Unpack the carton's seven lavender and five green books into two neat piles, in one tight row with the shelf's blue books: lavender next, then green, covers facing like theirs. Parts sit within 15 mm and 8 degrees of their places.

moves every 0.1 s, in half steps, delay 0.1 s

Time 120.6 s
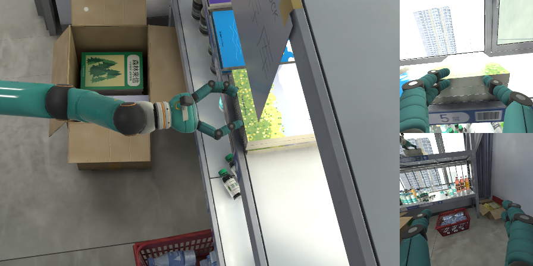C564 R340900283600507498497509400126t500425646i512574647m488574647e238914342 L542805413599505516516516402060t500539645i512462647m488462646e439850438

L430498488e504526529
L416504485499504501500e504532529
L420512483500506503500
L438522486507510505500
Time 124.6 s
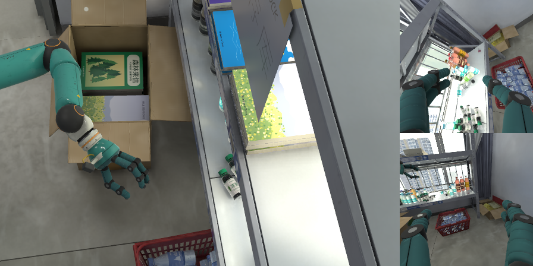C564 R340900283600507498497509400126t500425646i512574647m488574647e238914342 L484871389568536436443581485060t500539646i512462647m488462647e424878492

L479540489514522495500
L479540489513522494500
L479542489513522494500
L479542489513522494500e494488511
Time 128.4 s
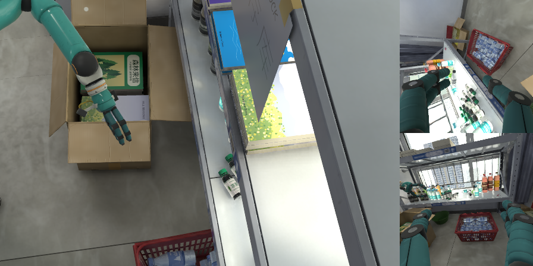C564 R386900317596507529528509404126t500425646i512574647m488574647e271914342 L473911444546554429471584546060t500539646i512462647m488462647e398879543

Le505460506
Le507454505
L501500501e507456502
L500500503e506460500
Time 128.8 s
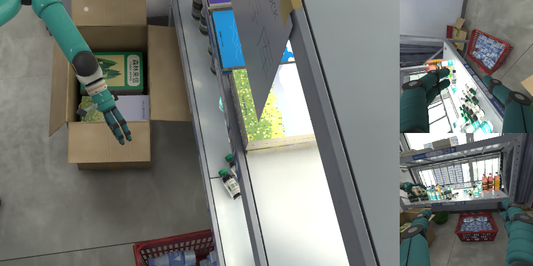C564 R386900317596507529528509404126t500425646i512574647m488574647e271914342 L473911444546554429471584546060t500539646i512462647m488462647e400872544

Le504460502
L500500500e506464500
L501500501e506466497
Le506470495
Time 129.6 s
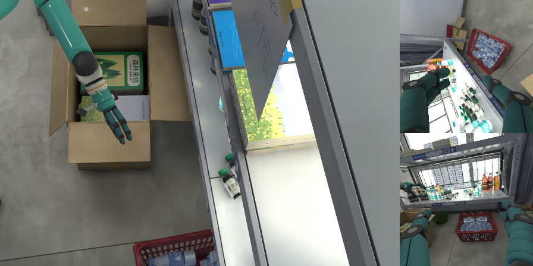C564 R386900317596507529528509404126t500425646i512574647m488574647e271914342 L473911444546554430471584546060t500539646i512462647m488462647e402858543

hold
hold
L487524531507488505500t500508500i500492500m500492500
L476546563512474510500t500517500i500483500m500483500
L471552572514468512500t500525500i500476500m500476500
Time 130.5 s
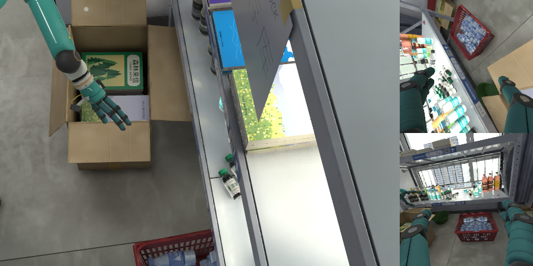C564 R386900317595507529528509404126t500425646i512574647m488574647e271914342 L464927465556569454447572544121t500570646i512433647m488430647e393858549

L471552569512468516500
L471554569512470516500i500499500
L471554569509470516500
L473554571508468517500
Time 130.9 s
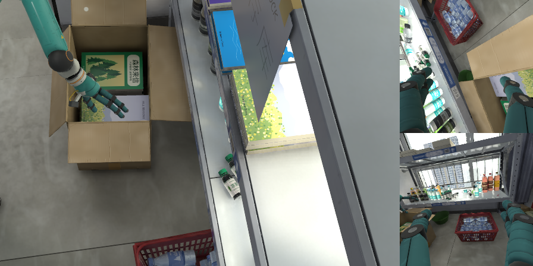C564 R386900317596507529528509404126t500425646i512574647m488574647e271914342 L458939480555579473429561535126t500572645i512429647m488429647e389857551

L473554571506468519500
L471554569506470519500
L471554569506470519500
L474554570503470519500
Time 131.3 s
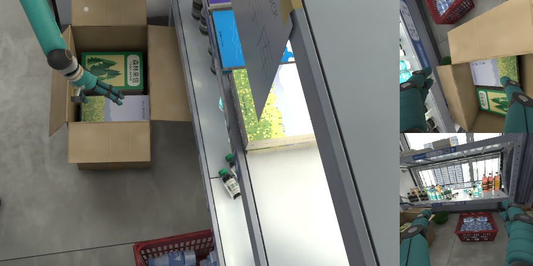C564 R386900317596507529528509404126t500425646i512574647m488574647e271914342 L451953498546588491413547517126t500573645i512429647m488429647e386858553

L473556568502470520500
L476560563503472519500
L481564553501476516500e510520496
L487576536501484513500e513540494
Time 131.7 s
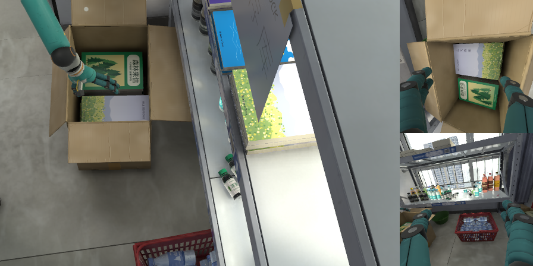C564 R386900317595507529528509404126t500425646i512574647m488574647e271914342 L445967513534594500406534498126t500573645i512429647m488429647e386861553

L495584518500492508500e513560491
L498592510500496506500e516568485
L500598503501500504500
L503596500501500504500
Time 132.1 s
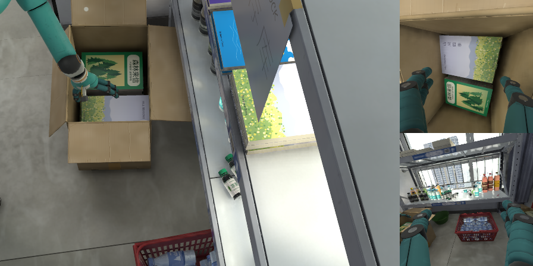C564 R386900317595507529528509404126t500425646i512574647m488574647e271914342 L444985515530596501405530494126t500573645i512429647m488429647e389872551

L503596500500500503500
L503586500500500503500
L501574499500500503500
L501550499500500503500
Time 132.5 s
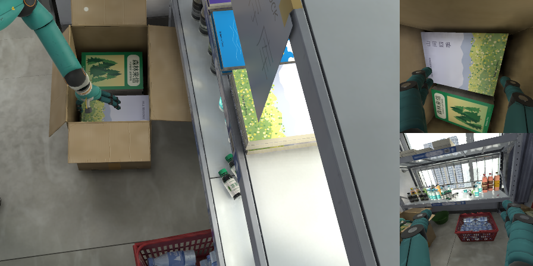C564 R386900317596507529528509404126t500425646i512574647m488574647e271914342 L445999515527596501404527494126t500573645i512429647m488429647e392888545

L500530500
L501514501
hold
hold
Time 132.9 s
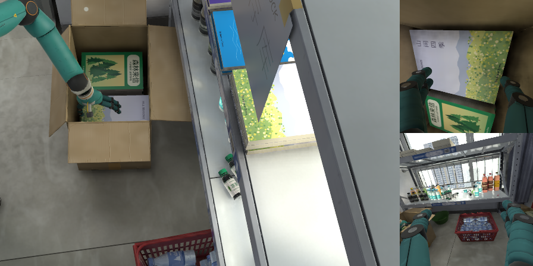C564 R386900317595507529528509404126t500425646i512574647m488574647e271914342 L445999515526597501404526494126t500573645i512429647m488429647e393894541

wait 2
L490512498501500504500
L480526499500502508500e509508489
L476530500500502508500
L477530502500500508500
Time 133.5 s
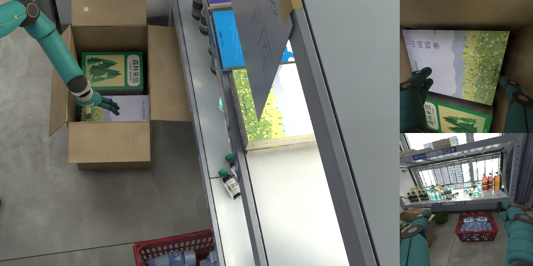C564 R386900317596507529528509404126t500425646i512574647m488574647e271914342 L442999515523597501403523494126t500573645i512429647m488429647e393896540

L483542499500500503500
L492550500500500497500
L494546500
L497534500
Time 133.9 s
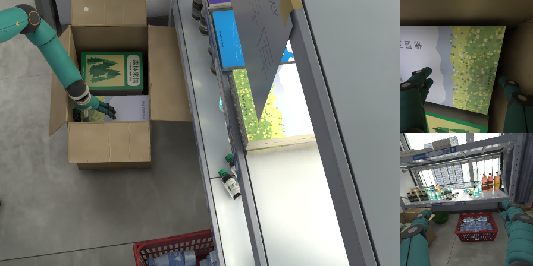C564 R386900317596507529528509404126t500425646i512574647m488574647e271914342 L439999515521598501402521494124t500571646i512429647m488429647e393902537

L507520502500500497500
L518506502500500494500t500503499
L525500501502500493500t500501500m500501500
L528496501500500492500
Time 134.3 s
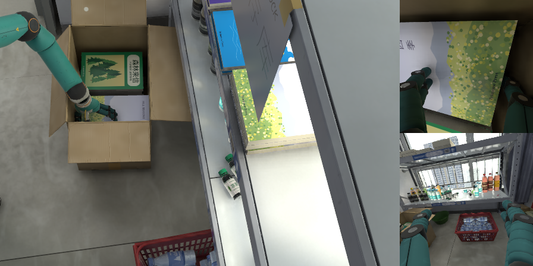C564 R386900317595507529528509404126t500425646i512574647m488574647e271914342 L441999515523597501403523494126t500573645i512428646m488428647e393906534

L528494501499500490500t500495502m500501500
L525494501500500492500t500490504
L508496500500500497500t500486506
L489496499500500503500t500482507
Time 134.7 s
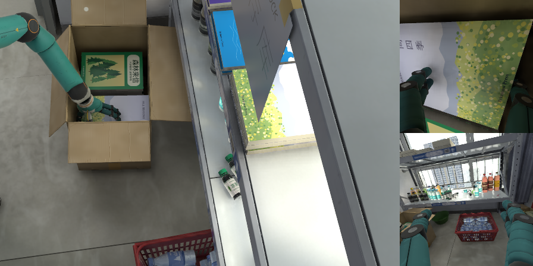C564 R386900317595507529528509404126t500425646i512574647m488574647e271914342 L444999516527596501404527494126t500584640i512429647m488429647e392906534

L480496499500500503500t500482506
L480498499500500503500t500485504
L490504498t500489503
L500508500t500494502
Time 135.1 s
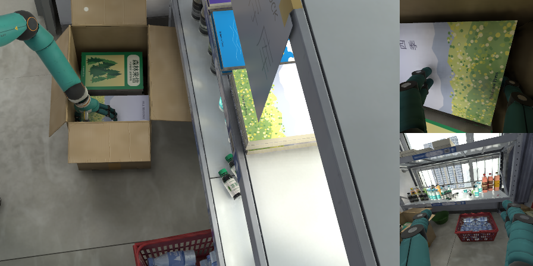C564 R386900317596507529528509404126t500425646i512574647m488574647e271914342 L440999515525597501403525494122t500568646i512429647m488429647e391906535

L511506501500500497500t500497501
L520502501500500494500t500498501
L525498501500500492500t500497500
L531494501500500492500t500495501
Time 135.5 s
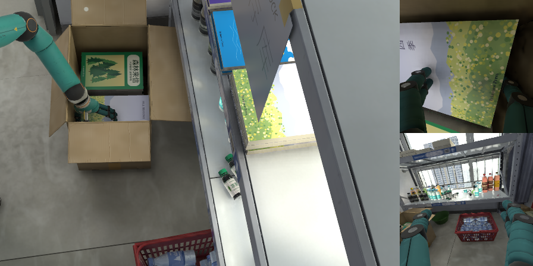C564 R386900317595507529528509404126t500425646i512574647m488574647e271914342 L441999515526597501404526494125t500571646i512428646m488429646e391907535

L534492502501500489500t500492503
L537490502499500487500t500489504
Lt500485506
Lt500481507
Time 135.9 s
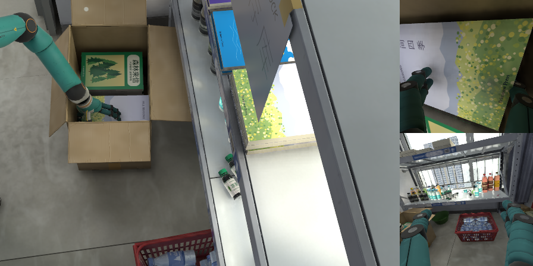C564 R386900317595507529528509404126t500425646i512574647m488574647e271914342 L444999516531595502405531494126t500582641i512429647m488429646e390908534

L524494500500500494500t500478508
Lt500476509
Lt500474509
L524492500t500472510e510496496
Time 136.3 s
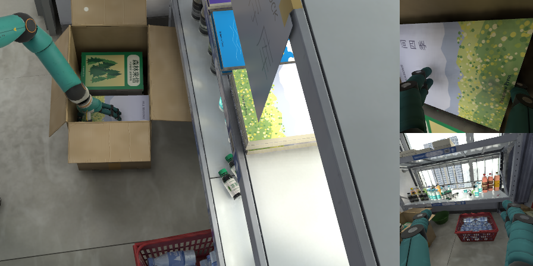C564 R386900317595507529528509404126t500425646i512574647m488574647e271914342 L444999516531595502405531494126t500582641i512429647m488429646e390908534

L524484500t500470509
L524476500t500469509
L525470501t500469509
L527464500499500496500t500468508
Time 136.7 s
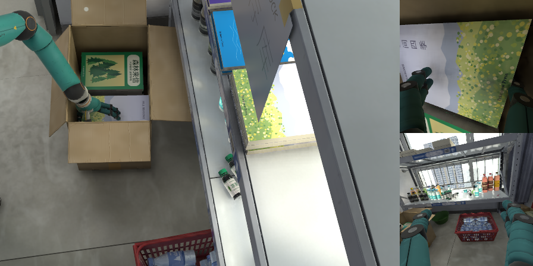C564 R386900317596507529528509404126t500425646i512574647m488574647e271914342 L443999516531595502405531494126t500579643i512429647m488429646e390906536

L527456500t500467508
L530446500500500494500t500466508
L533438500501500489500t500465508
L533432500501500486500t500463507
